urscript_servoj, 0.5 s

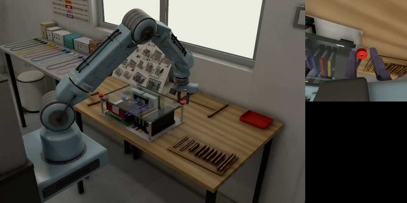R joints 27 44 23 93 -36 55 -39, 605 -115 114, 0 0 -100, 49 -87 0, 27. Torso joints 473. Base. Camera -358 -864 742, 64 61 -46, 69 -72 0
servoj([0.4643, 0.7716, 0.3965, 1.6230, -0.6289, 0.9575, -0.6751])
rq_move(158)
set_torso([0.473])
set_base([0.000, 0.000, 0.0000])

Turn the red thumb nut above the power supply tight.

servoj([0.4655, 0.7523, 0.3977, 1.6283, -0.6217, 0.9715, -0.6716])
set_base([0.000, 0.000, -0.0001])
